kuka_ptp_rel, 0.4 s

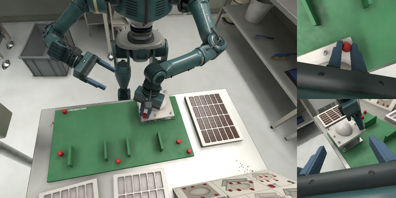R joints 2 48 3 123 -81 63 -43, 410 -183 207, 37 84 -39, 92 -39 1, 90. L joints 75 9 -81 77 -115 80 38, 536 -40 106, 23 -15 -96, -48 -87 2, 18. Torso joints 500. Base. Camera 887 -112 759, -54 12 -83, 13 99 6

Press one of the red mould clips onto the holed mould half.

R: PTP_REL {A1 0.14, A2 -0.04, A3 -0.10, A4 -0.24, A5 0.06, A6 0.06, A7 -0.12}
L: PTP_REL {A1 -0.73, A2 -0.38, A3 -0.51, A4 -1.00, A5 -0.49, A6 -0.98, A7 -0.33}
L: GRIP(0.0)
